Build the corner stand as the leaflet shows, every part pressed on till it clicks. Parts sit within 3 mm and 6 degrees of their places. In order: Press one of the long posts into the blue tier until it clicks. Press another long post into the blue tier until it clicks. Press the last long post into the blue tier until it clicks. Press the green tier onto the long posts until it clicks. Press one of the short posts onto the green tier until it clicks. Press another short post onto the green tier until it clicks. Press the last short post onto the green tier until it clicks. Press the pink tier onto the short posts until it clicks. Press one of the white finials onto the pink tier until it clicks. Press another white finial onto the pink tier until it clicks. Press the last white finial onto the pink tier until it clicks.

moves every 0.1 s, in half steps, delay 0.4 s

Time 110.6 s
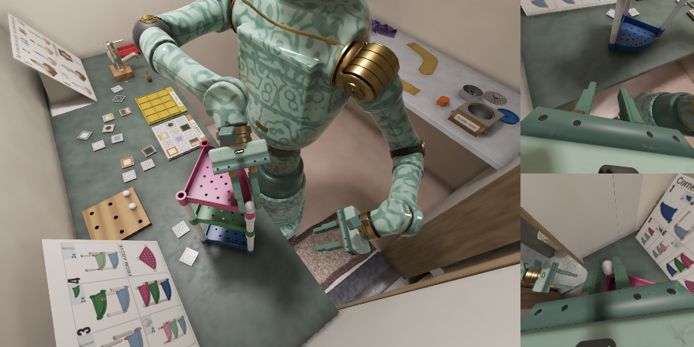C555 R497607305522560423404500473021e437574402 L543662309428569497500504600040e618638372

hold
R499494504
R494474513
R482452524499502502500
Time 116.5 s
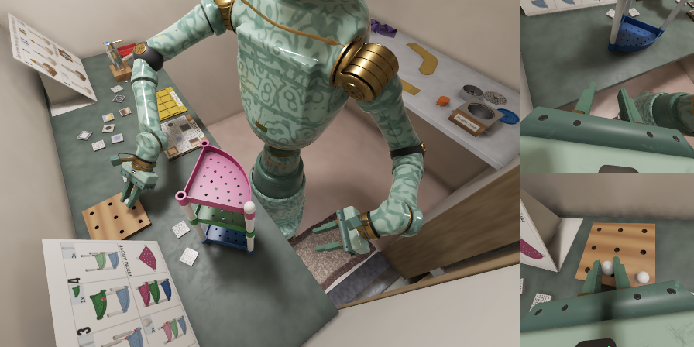C555 R395669340456563436417499556021e411607441 L543662309428569497500504600040e618638372

R554406454500496500500
R560406456
R565410460500496500500
R574414465500496500500
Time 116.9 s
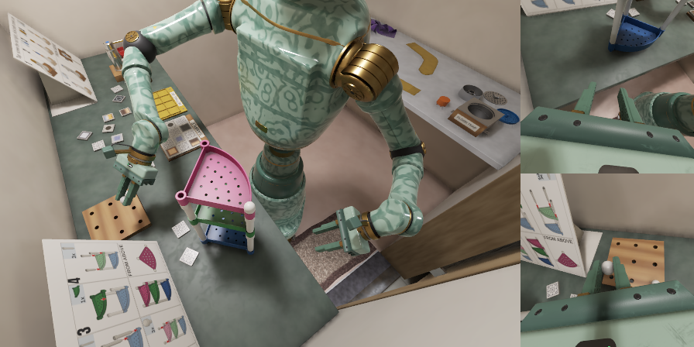C555 R405650331457563435416499554021e411596434 L543662309428569497500504600040e618638372

R577416470500496500500
R583418475500496500500
R588424479500496500500
R592428483500496500500
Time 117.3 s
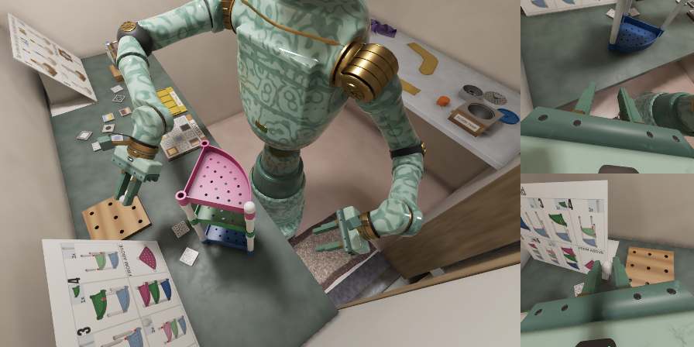C555 R417631322459563434415500552021e414586425 L543662309428569497500504600040e618638372

R594430487500496500500
R594432490500496500500
R587442489
R565474491498498499500e537472474
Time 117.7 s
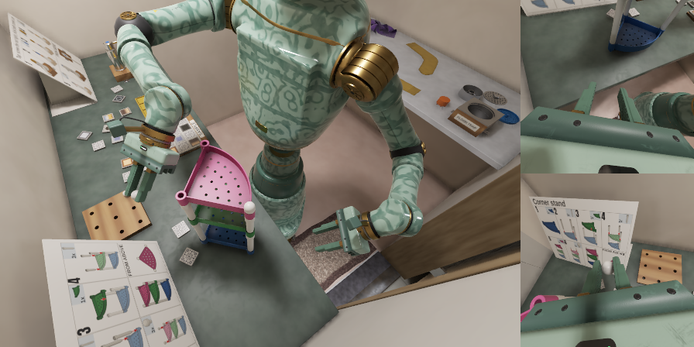C555 R434614316461563433413499550021e421577416 L543662309428569497500504600040e618638372

R539506496e521494484
R516514500500498500500
hold
hold
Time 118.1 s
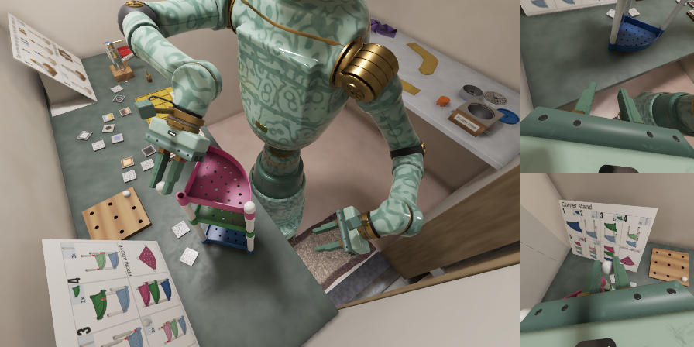C555 R454601313463563432412499547021e430568408 L543662309428569497500504600040e618638372

hold
hold
R502504501
R500508503498500499500
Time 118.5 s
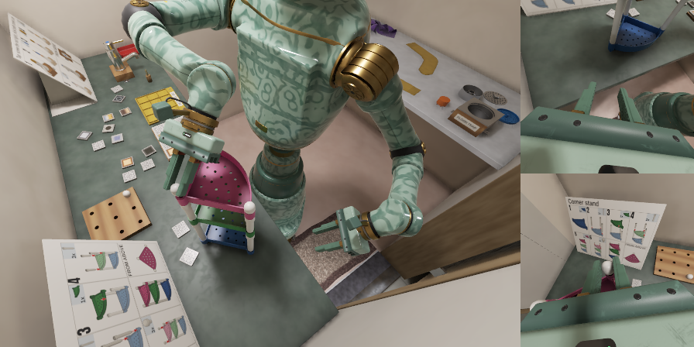C555 R459602313464563431411500547021e433568406 L543662309428569497500504600040e618638372

R502512501
R500514503
R502518501
R502522501
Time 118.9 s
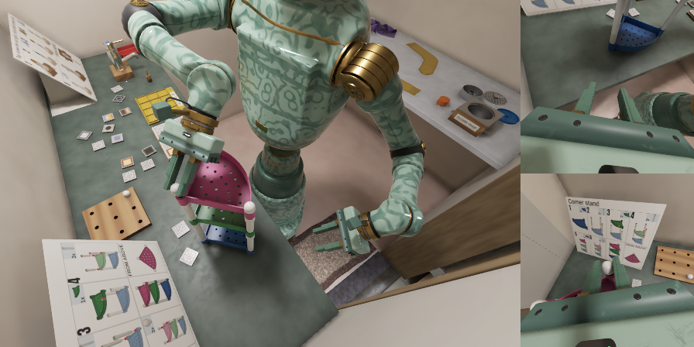C555 R459602313464563431412500547021e433568406 L543662309428569497500504600040e618638372

R502528501
R503532500
hold
hold
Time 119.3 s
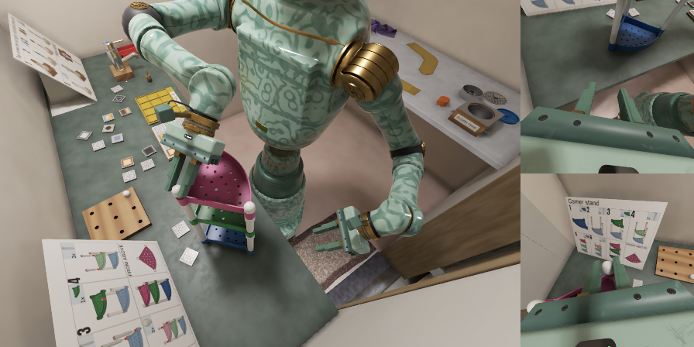C555 R459604313463562430412500547021e432569406 L543662309428569497500504600040e618638372

R500516497
R500518500
hold
R500518497
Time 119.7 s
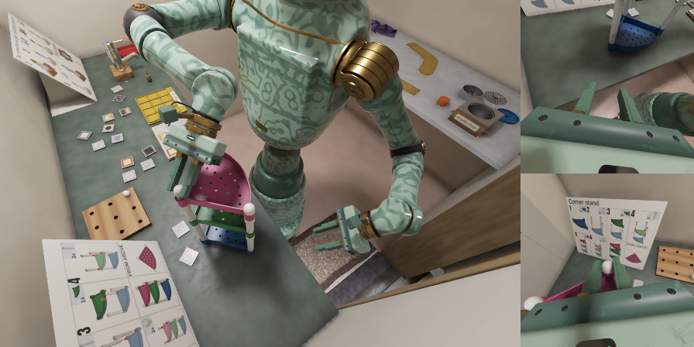C555 R459606313463561430412500547021e432570406 L543662309428569497500504600040e618638372

hold
hold
hold
R500524497
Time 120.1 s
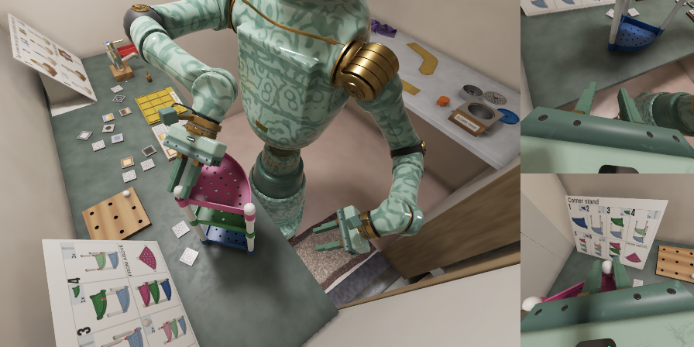C555 R459606313463561430412500547021e432570406 L543662309428569497500504600040e618638372

R500528497
R500530497
R500532497
hold
R501534496
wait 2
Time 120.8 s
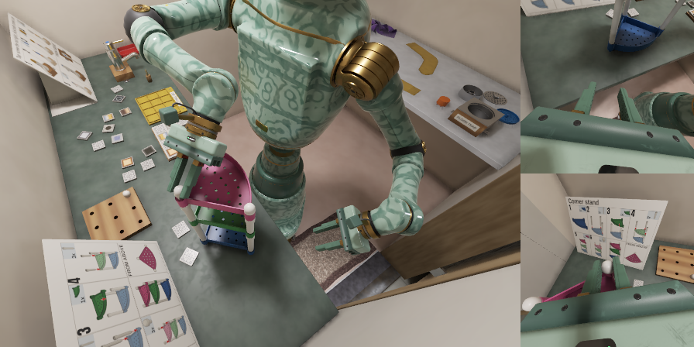C555 R459606313463560429412500547021e432570406 L543662310428569497500505600040e618638372

R500518497
R501504498
R501500498
R501500498503500500511
R502500501500500500500
hold
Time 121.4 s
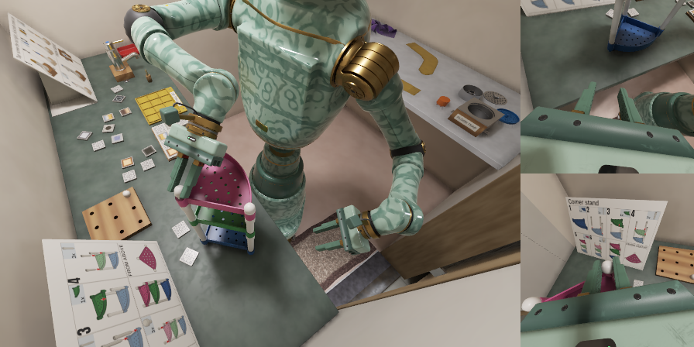C555 R459606314463560430412500547021e432570406 L543662309428569497500505600040e618638372

hold
hold
R499496502
R500492500
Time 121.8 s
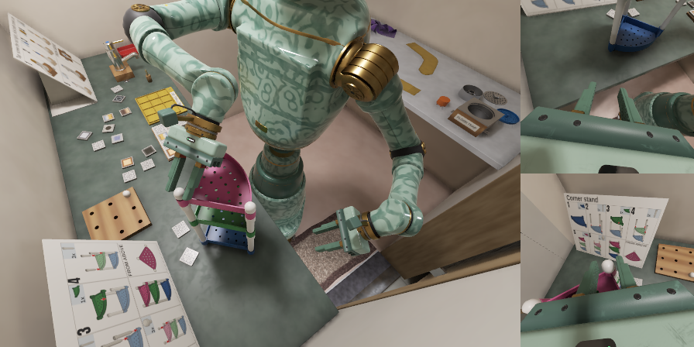C555 R460606313463563431412500547032e433570406 L543662309428569497500504600040e618638372

hold
hold
hold
R500500503500500500468
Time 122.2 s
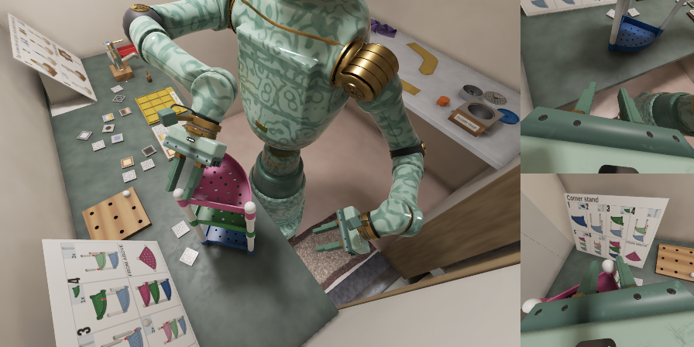C555 R460606313464563431412500547032e432570406 L543662309428569497500504600040e618638372

hold
hold
hold
hold
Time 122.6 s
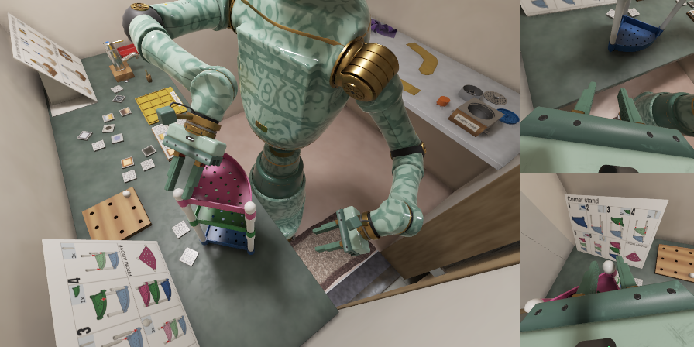C555 R460605313464563431412500547032e433569406 L543662309428569497500504600040e618638372

hold
R500502500
R500508500
R502512501
R503518500
R503522500
R503524500
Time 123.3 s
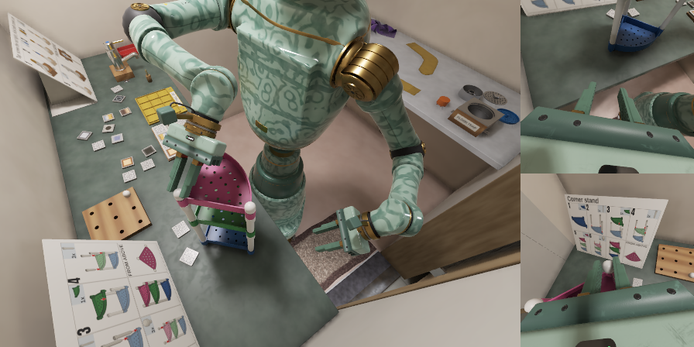C555 R459605313464563431412500547021e432569406 L543662309428569497500504600040e618638372

hold
R503526500
hold
hold
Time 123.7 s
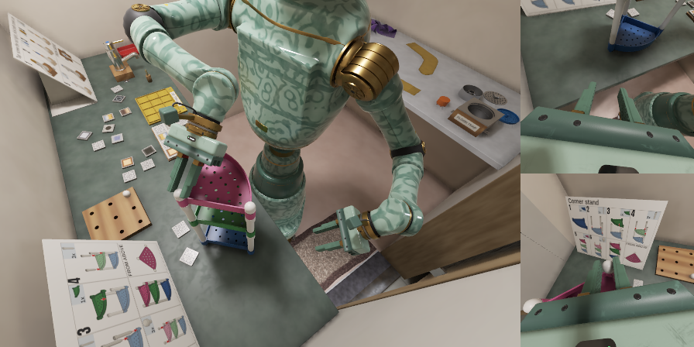C555 R460605313463561430412500547021e432570406 L543662309428569497500504600040e618638372

R500514500
R500504500
R500502500
R500502500503500500523
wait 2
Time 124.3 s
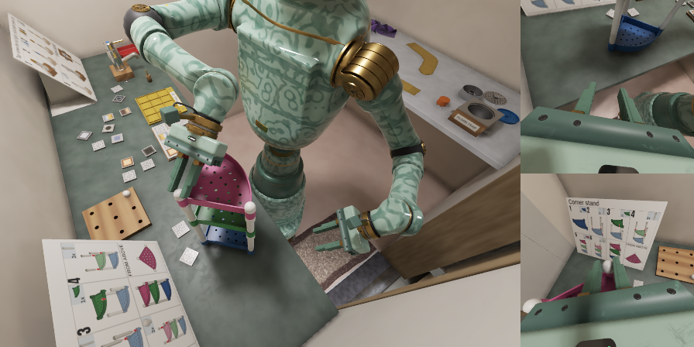C555 R460605313463560430412500547021e432570406 L543662309428569497500504600040e618638372

hold
R502494504
R503476515
R500462531
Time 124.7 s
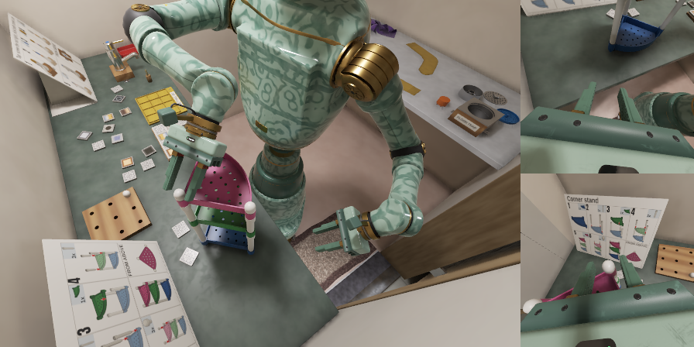C555 R460606313463562431412500547044e433570406 L543662309428569497500504600040e618638372

R474480546
R443508559
R423536561
R416550557501502498500
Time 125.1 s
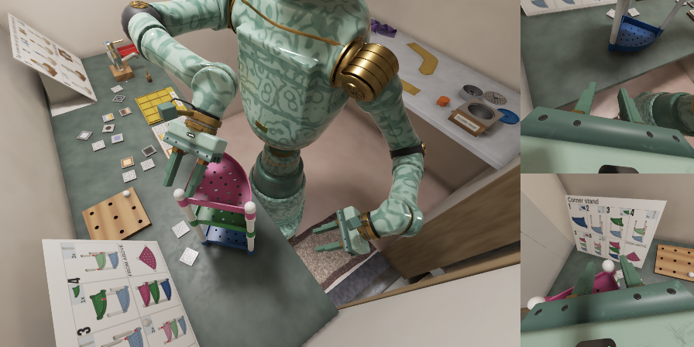C555 R460602315463562431412500547044e432568406 L543662309428569497500504600040e618638372

R417558553
R421558551
R424564551
R425568549
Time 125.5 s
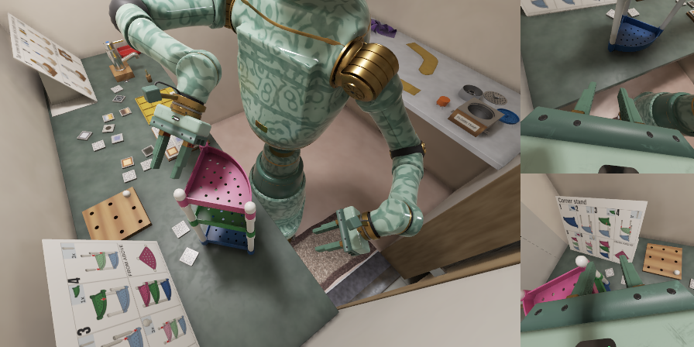C555 R448605327463562431412500547044e422568416 L543662309428569497500504600040e618638372

R427572546
R432576545500502500500
R436578543
R436580543
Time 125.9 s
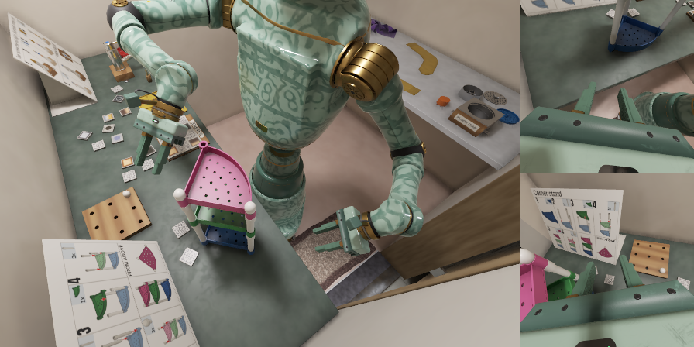C555 R432618337463563431412500548044e411577431 L543662309428569497500504600040e618638372

R437582541
R440586541502502501500
R442586538
R442586538
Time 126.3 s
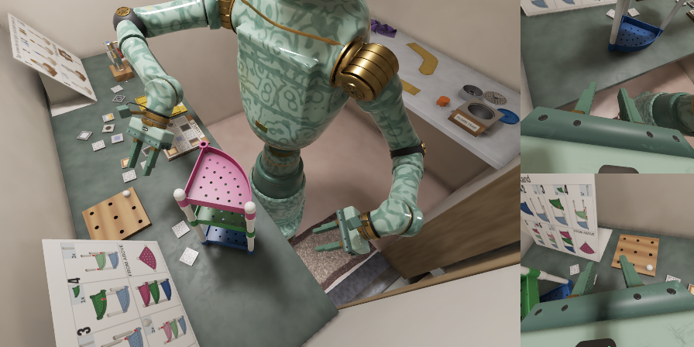C555 R417634346463563432412500548044e405586445 L543662309428569497500504600040e618638372

R442586538
R444584539
R451574534
R460560526
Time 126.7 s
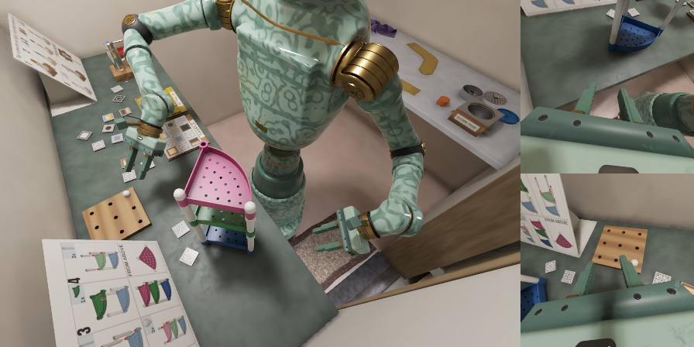C555 R405652354462563433413499549044e404595456 L543662309428569497500504600040e618638372

R477534515
R492512506
R499500502500502500500
R502498501
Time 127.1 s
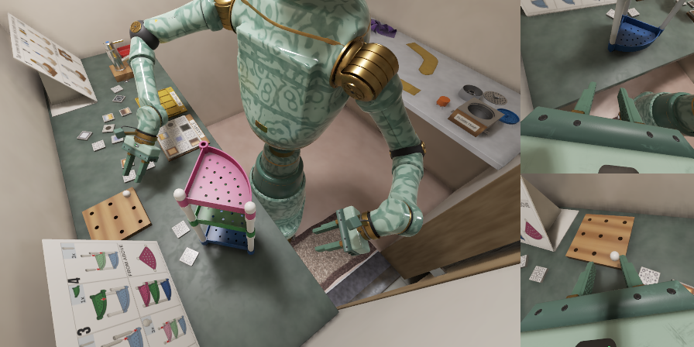C555 R393668362461563432413499549044e405602463 L543662309428569497500504600040e618638372

hold
R500500497
R491514482
R483528467498498499500
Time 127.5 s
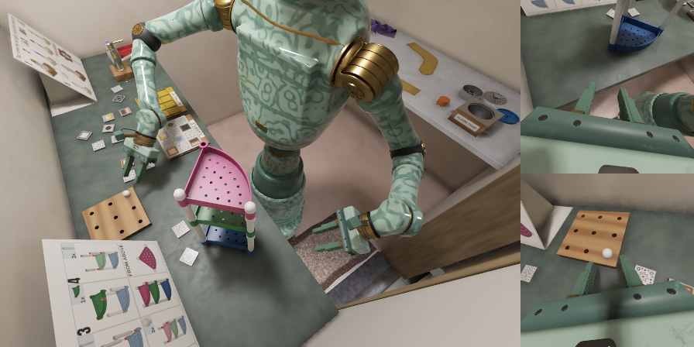C555 R391671363461563433413499550044e405604464 L543662309428569497500504600040e618638372

R479536459
R480536462
R483526470
R490518481
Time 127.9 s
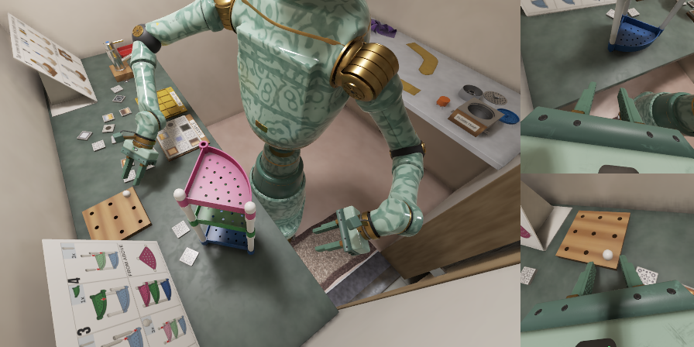C555 R390673361461563433413499550044e406604462 L543662309428569497500504600040e618638372

R495508491
hold
hold
R502500501500500500460
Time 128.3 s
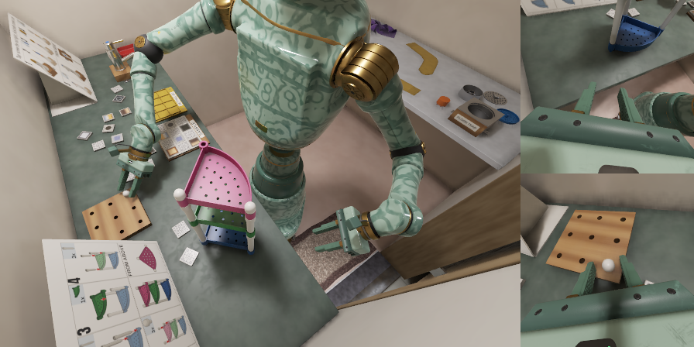C555 R386679353462563432413500549044e408608454 L543662309428569497500504600040e618638372

R502500501500500500460
R502500501500500500460
R500498500500500500490
R500498500500500500490
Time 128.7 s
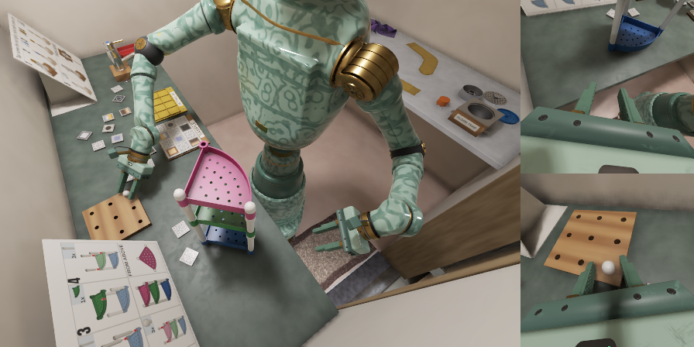C555 R386680353462563432413500549044e409609452 L543662309428569497500504600040e618638372

R500498500500500500490
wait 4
R500484500
R502466501
R504446501
R513432500
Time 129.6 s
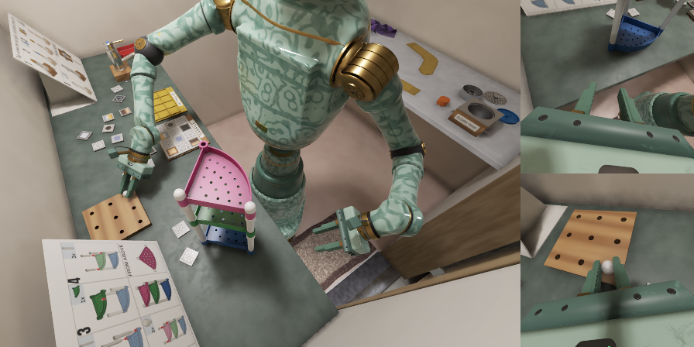C555 R386680353462563432413500549021e409609452 L543662309428569497500504600040e618638372

R538424498
R565422497
R578422497500498500500
R582422498e492464494
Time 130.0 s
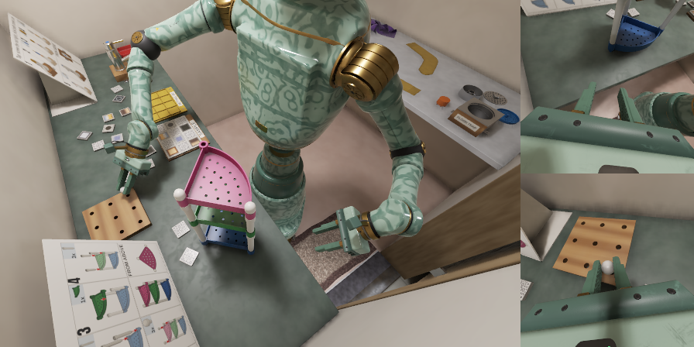C555 R386672353462563432413500549021e407605453 L543662309428569497500504600040e618638372

R583424497
R582424495500498500500
R582424495
R583422497500498500500
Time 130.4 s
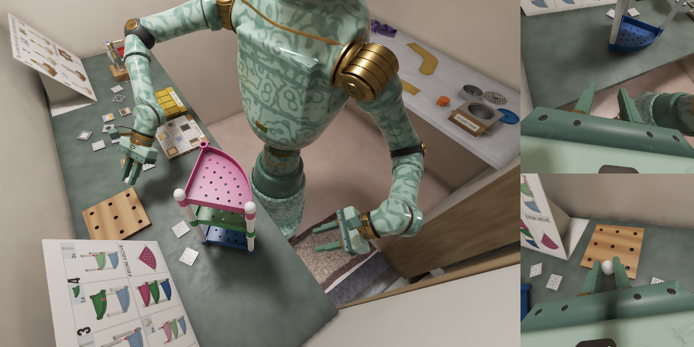C555 R400656352462563432412500548021e405598455 L543662309428569497500504600040e618638372

R583424497
R585424495500498500500
R585424495
R582422495
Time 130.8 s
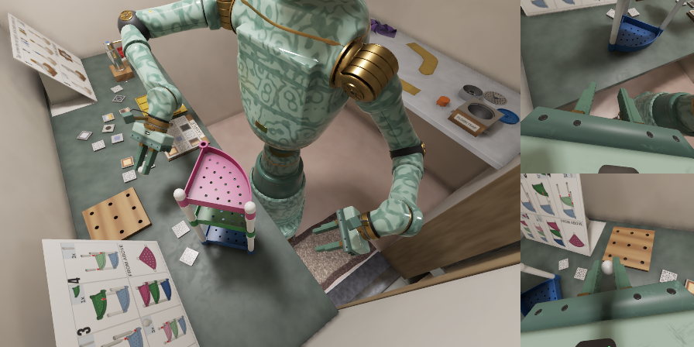C555 R417641352463563431412500547021e404591452 L543662309428569497500504600040e618638372

R582424495500498500500e523440441
R583424497
R583424497
R581424497500498500500
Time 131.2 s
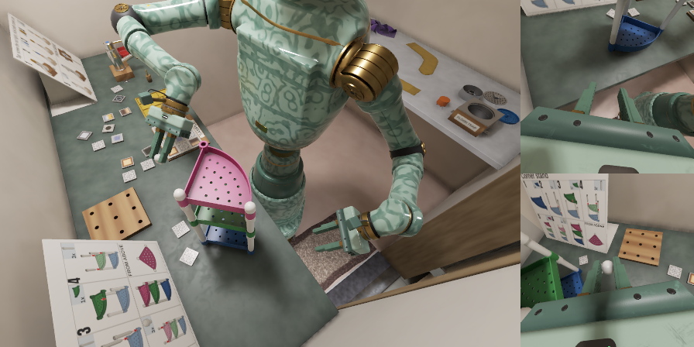C555 R434625351464563431411500546021e405584443 L543662309428569497500504600040e618638372

R578428497
R572436498
R554468498
R533502498
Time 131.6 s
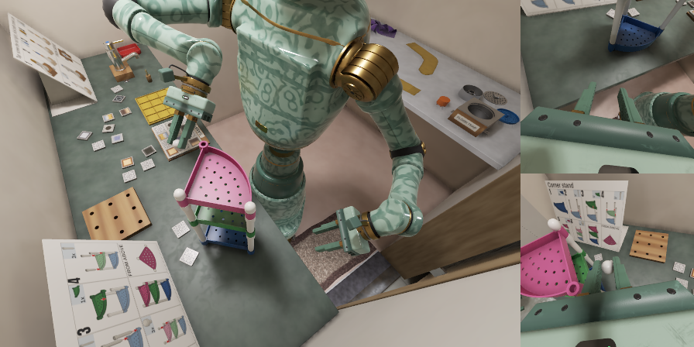C555 R452609350465563431411500545021e411571431 L543662309428569497500504600040e618638372

R513514500
hold
hold
hold
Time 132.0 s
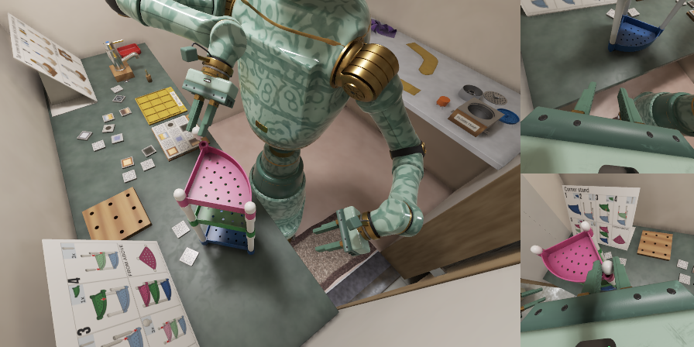C555 R465600350465563430411500545021e420558422 L543662309428569497500504600040e618638372

R500500500
R501504498
R503508500
R503512500
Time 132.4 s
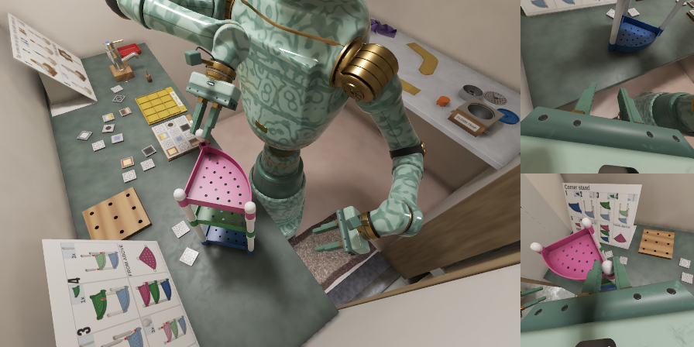C555 R466601350465563430411500545021e421558420 L543662309428569497500504600040e618638372

R502516501
R500518500
R500520500
R500522497
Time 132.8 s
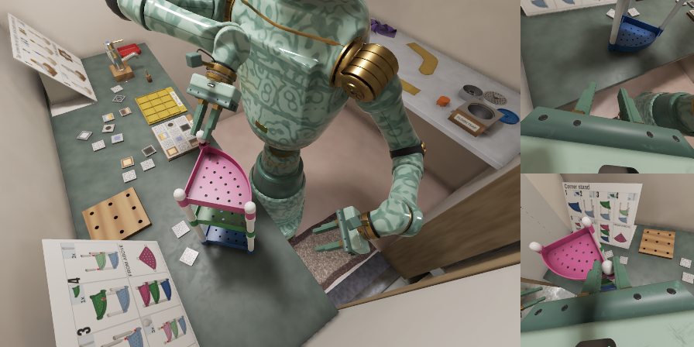C555 R466603349465563430411500545021e421559420 L543662309428569497500504600040e618638372

R502520494
R502520494
R501524493
hold
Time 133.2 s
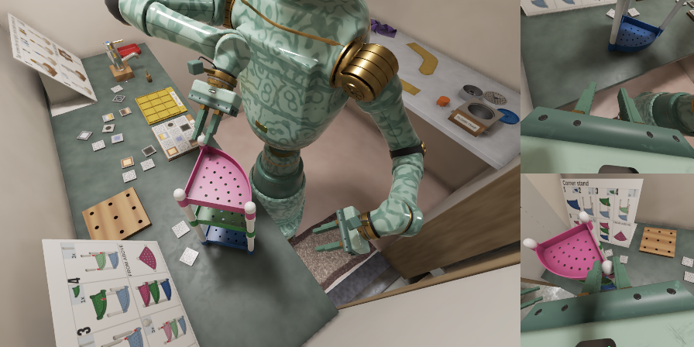C555 R466607349465563430411500545021e421561419 L543662309428569497500504600040e618638372

R502522491505498497500
hold
hold
R501510498
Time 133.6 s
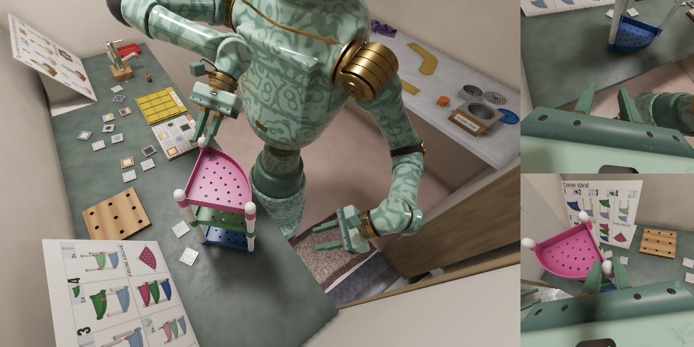C555 R466607349464561429411500545021e422562418 L543662310428569497500505600040e618638372

R500500503
R499498502
R500498503501500498523
hold
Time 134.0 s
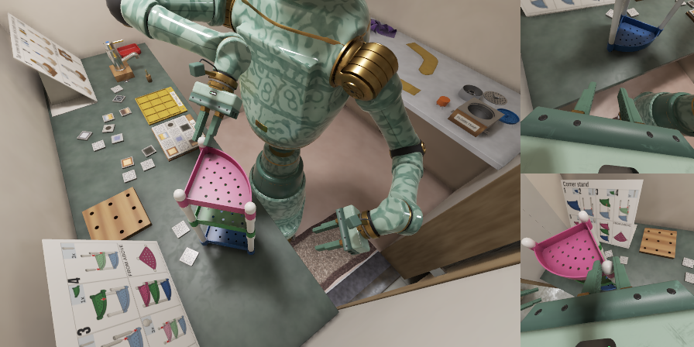C555 R466607349465562430411500545021e422562418 L543662310428569497500505600040e618638372

hold
hold
R500494503
R501472514
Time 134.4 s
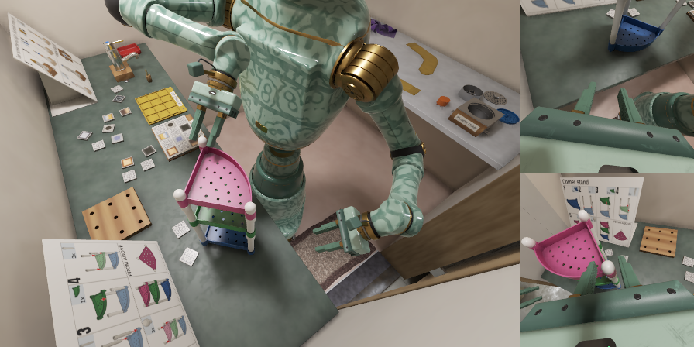C555 R466607349466563430411500545044e421562419 L543662309428569497500504600040e618638372

R497450526
R467442533
R431444533
R403452529
R394460524
